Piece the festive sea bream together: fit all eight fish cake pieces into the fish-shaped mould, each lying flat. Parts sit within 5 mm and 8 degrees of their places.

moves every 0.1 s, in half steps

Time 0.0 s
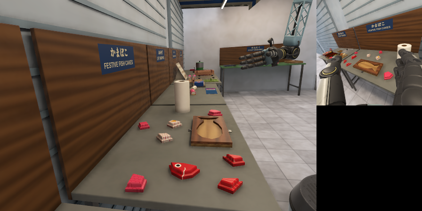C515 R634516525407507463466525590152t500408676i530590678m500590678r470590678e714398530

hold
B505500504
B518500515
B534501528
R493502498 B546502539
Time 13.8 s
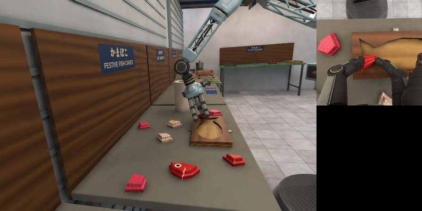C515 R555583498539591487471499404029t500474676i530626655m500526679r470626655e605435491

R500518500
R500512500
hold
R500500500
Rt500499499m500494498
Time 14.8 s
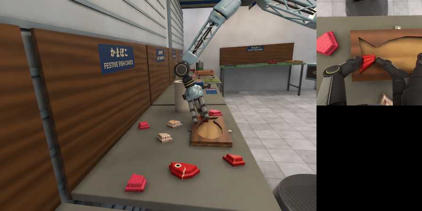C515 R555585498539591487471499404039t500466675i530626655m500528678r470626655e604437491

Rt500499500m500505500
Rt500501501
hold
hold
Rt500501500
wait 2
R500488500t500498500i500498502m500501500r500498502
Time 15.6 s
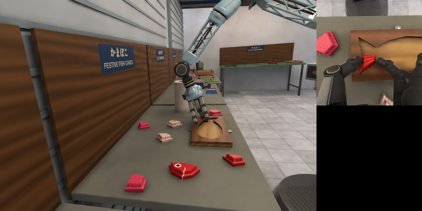C515 R555585498539591487471499404043t500467676i530626655m500533678r470626655e604437491

R502474498
R502454484500502502500
R503442463503506506500
R504448431506516515500t500499500
R506464402509528523500
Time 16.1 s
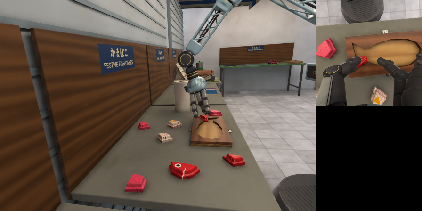C515 R556574487530594487463499407046t500465676i530625657m500534678r470625657e610425486

R508480390508538527500e542426431
R508490386506544525500e539438434
R506496388501544522500e532452443
R506498388499544518500e527464450
R506500386494542515500e520474457
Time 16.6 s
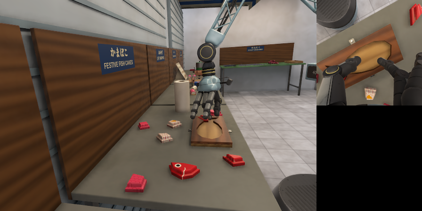C515 R556572457505599484430492429046t500464676i530625657m500534678r470625657e619410469

R506500386491542509500
R504500388488542504500
R504500388486542498500
R504500388483540492500
R504502388482540488500
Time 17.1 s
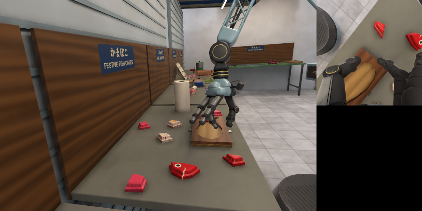C515 R557572426497596472408486462046t500464676i530625657m500534678r470625657e621408459

R502506391481538483500
R503510394481534479500
R500518407483528480500
R501522423488520486500
R501528441493510491500
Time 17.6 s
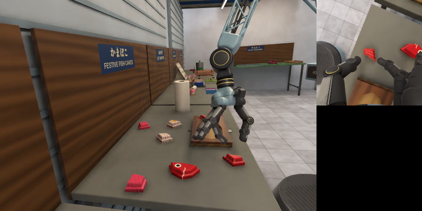C515 R558576401503592460401499489046t500464676i530625657m500534678r470625657e615415452

R500530462
R499526482
R499518492
R502510498498500500500
hold
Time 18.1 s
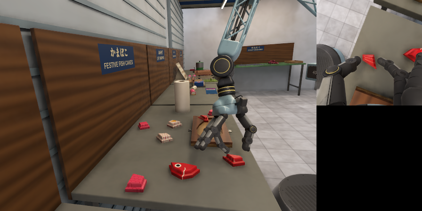C515 R558581397504591459401500489046t500464676i530625657m500534678r470625657e610420450

R500498502
hold
hold
hold
R500508500
R500520502e490514497
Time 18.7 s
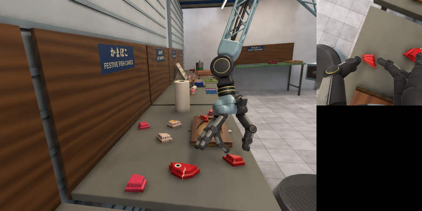C515 R558582397504591459401500489046t500464676i530625657m500534678r470625657e610420451

R500532502e484522498
R500536500e480526503
R500528500e484520504
R500514502e492510503
Re498504502
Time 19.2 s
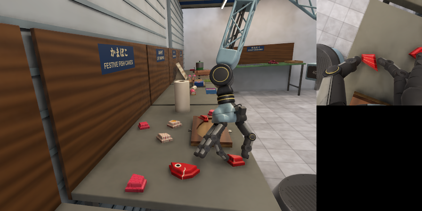C515 R558589397504591459401500489046t500464676i530625657m500534678r470625657e606425451

R500502500
hold
hold
Rt500507500i500502498m500496500r500502498
hold
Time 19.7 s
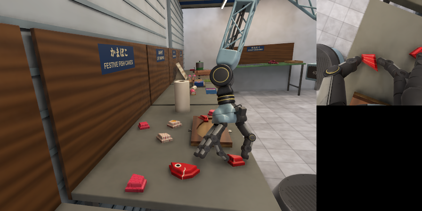C515 R558589397504591459401500489042t500467676i530625656m500532678r470625656e606426451

Rt500507500m500496500
Rt500505500m500496500
Rm500496500
Rm500496500
Rt500502500m500496500
Rt500503500
Rt500504499m500496500
Rt500505499m500495500
hold
Rt500505499m500493499
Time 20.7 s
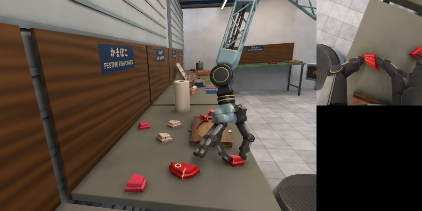C515 R558589397504591459401500489031t500473676i530626655m500527679r470626655e606426451

R500498500
R500490500
R500476502
R501456508500502500500
R502442514500504500500
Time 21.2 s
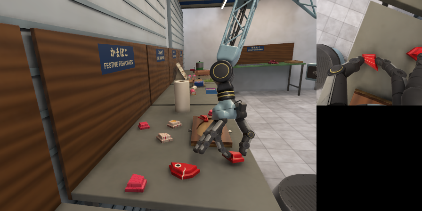C515 R558584398504591459401499490030t500474676i530626655m500527680r470626655e609422451

R503446520500506500500
R501464522500510500500
R502484514
hold
hold
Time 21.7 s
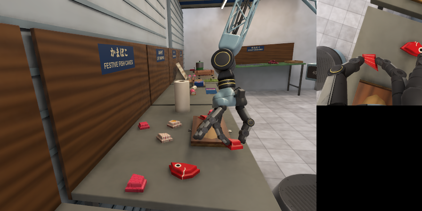C515 R558576402501591459400499495030t500474676i530626655m500527680r470626655e615415453

hold
R500492512500506500500
R502486528500516500500
R505480550500530500500
R510478567500542500500
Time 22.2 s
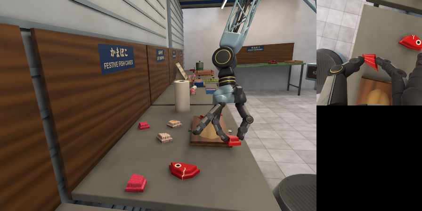C515 R559574407497591459400499507030t500474676i530626655m500527680r470626655e617412457

R510482579500550500500
R511488587500554500500e530472556
R511496589500554500500e528478565
R510498585500552500500e525486571
R508500570500542500500e521492558
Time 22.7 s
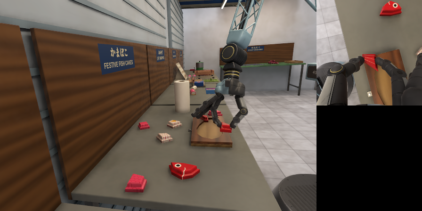C515 R561571430478591465415499553030t500474676i530626655m500527680r470626655e625405473

R505500550500532500500
R506500540500526500500
R504500542500526500500
R504500542500526500500
R504500540500524500500
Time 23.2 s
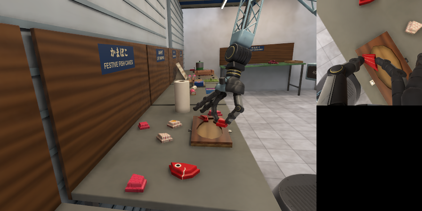C515 R562571442469591473433499574030t500474676i530626655m500527680r470626655e629406491

R506500540500524500500e517516572
R504498540500526500500e517512558
R503498548500532500500e520512556
R506500568500544500500e526516567
R508500584500552500500e531518572
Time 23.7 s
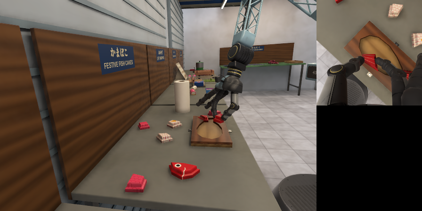C515 R563571456463591483457499590030t500474676i530626655m500527680r470626655e635410508

R509500588500554500500e530516566
R508502584500554500500e526514553
R508504582500552502500e520512541
R505504578500548502500e517510530
R505506572500544500500e512510525
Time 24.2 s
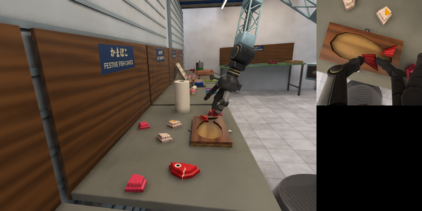C515 R565571479458591502505500600030t500474676i530627655m500527680r470626655e642413522

R506510566502534500500e509512523
R505512560502522500500e509512523
R503514548502512500500e507512521
R503518536
R503518524
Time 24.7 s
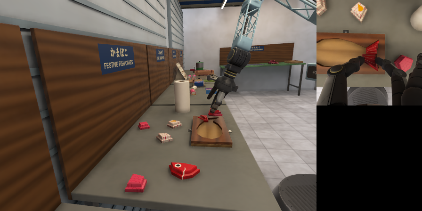C515 R566575494460591510524499597030t500474676i530626655m500527680r470626655e644417528

R502514512
R501508504
hold
R500500500
hold
hold
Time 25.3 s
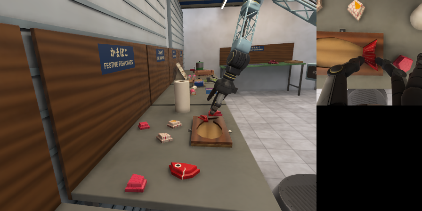C515 R566577495460591511523499597030t500474676i530626655m500527680r470626655e644419530

R500508498502502498500
R497516496504502497500
R497522496
R500526500
R500524502
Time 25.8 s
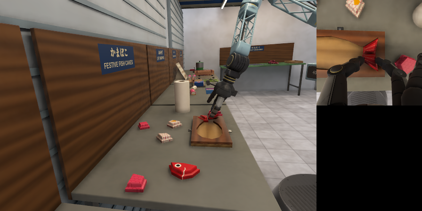C515 R566582495461591512524497597030t500474676i530626655m500527680r470626655e640423531

R500522500
R500516500
R500512500
hold
hold
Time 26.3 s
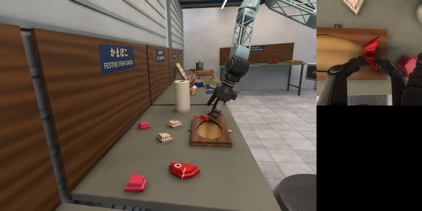C515 R566586495461591512524497597030t500474676i530626655m500527680r470626655e638427533

Rt500499499m500494498
Rm500493498
Rt500495499m500500499
Rt500495499m500504500
Rt500494499m500505500
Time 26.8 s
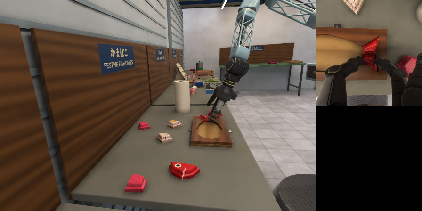C515 R566586495461591512524497597034t500469675i530626655m500527679r470626655e638427533

Rt500494500m500506501
Rt500498500m500505500
Rt500500501m500504500
Rt500501501m500504500
Rt500502501m500501500
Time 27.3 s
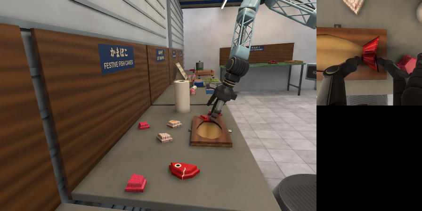C515 R566586495461591512524497597044t500466676i530626655m500534679r470626655e638427533

Rm500499500
Rt500501500
Rm500498500
Rm500497500
Rm500499500
Ri500498502m500500499r500498502
R500490500t500496500m500504499
R500478502t500492500m500508499
R503458508500498500500t500490500m500510500e526458482
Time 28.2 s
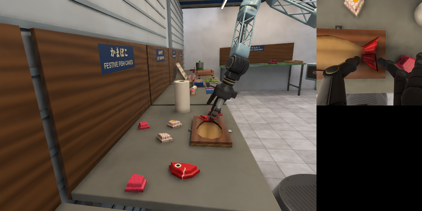C515 R566583495461591512524497597051t500462676i530625657m500536678r470625657e639424532

R507444517502494500500t500488500m500511500e541440474
R515448544504484497500t500488500m500511500e550434470
R522460569505472493500e555438474
R527476587503466493500e550452485
R527490591499466496500e539466490
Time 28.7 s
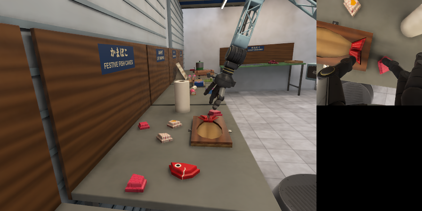C515 R571572511462592507503494600075t500450676i530625657m500548678r470625657e651409526

R527502585496466499500e525480494
R525510577494470501500e512492496
R520516568494474501500e503506508
R518524554494478501500e500518524
R512530539496488501500e501528536
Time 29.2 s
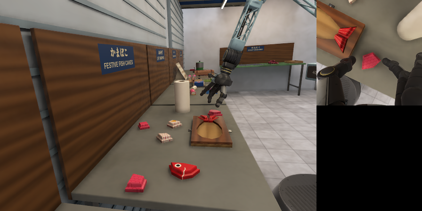C515 R577576528461592493479499598076t500449676i530625657m500548678r470625657e655408527

R508534525498494500500
R506528513
R503516504
R500508498
hold
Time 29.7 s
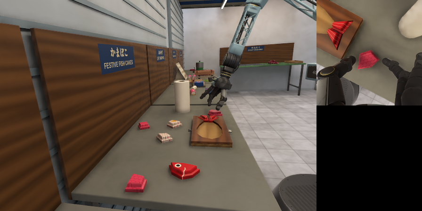C515 R578581531462592491477499597076t500449676i530625657m500548678r470625657e655414534

R500500500
hold
hold
R500508500
R500520500
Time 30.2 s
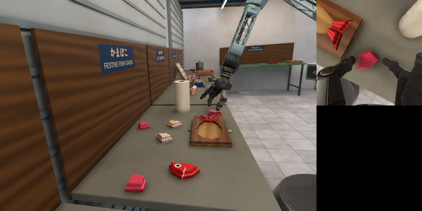C515 R578582531462592492477499597076t500449676i530625657m500548678r470625657e655415535

R498532500
R498534500498500502500
R498526500
R500514502
hold
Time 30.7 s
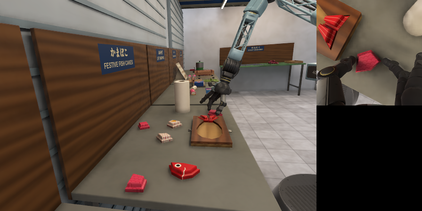C515 R577589531461592491477500597076t500449676i530625657m500548678r470625657e657423544

hold
hold
hold
Rt500508500i500502498m500493500r500502498
hold
hold
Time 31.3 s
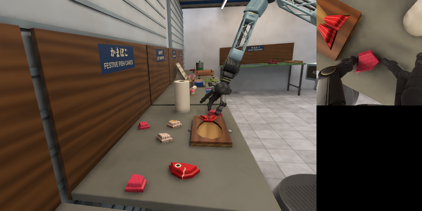C515 R577589531461592491477500597067t500454676i530626656m500544678r470626656e658423545

Rm500494500
Rt500503500m500494500
Rt500504499m500494500
Rt500505499m500494500
Rt500506498m500493499
Rt500506498m500492499
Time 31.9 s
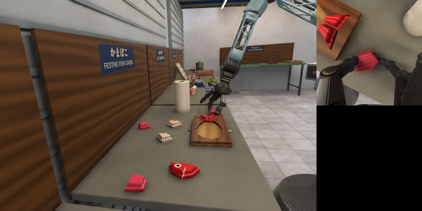C515 R577589531461592491477500597059t500457676i530626655m500540679r470626655e658423545

Rt500506498
hold
hold
R500490500
R500476500
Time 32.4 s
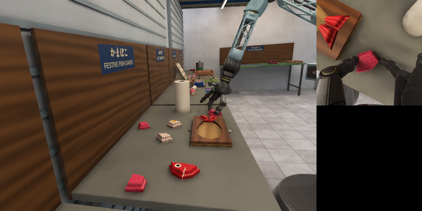C515 R577588531461592491477500597058t500458675i530626655m500540679r470626655e658423544

R497456494500506500500
R496444488500514498500
R496452484500524498500
R495468481500530500500
R496482486500526500500e527502518
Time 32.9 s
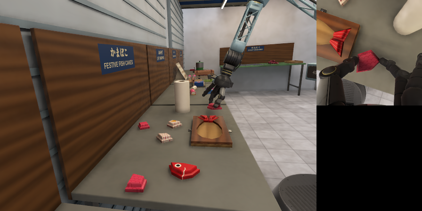C515 R576577528460592498496500600058t500458675i530626655m500540679r470626655e659412535

R499488490500518500500e518504515
Re507502507
R498498498500502500500
hold
hold
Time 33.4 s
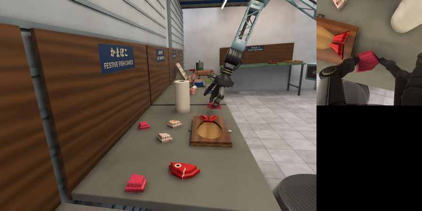C515 R576576527460592501501500600058t500458675i530626655m500540679r470626655e661413537

R499496494500508500500
R497492490500516500500
R493488481500530500500
R492486471500542500500
R489486465502550500500
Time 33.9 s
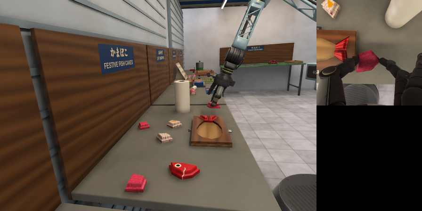C515 R574573522462592511527500596058t500458675i530627655m500540679r470627655e661414538

R487488464502554500500e471514496
R486490460500554500500
R486492462500554502500
R484494462502554500500
R482496460502554500500
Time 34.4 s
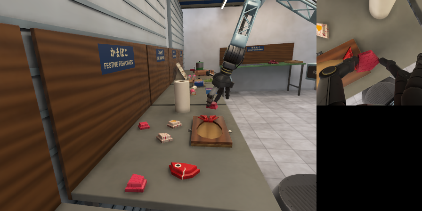C515 R571571513472592529571500571058t500458675i530627655m500540679r470627655e651417534

R482498460500554500500e443518472
R484498462500554500500e446522474
R484500462500554500500e443522470
R482500462500554500500e445522468
R482500462500554500500e447524469
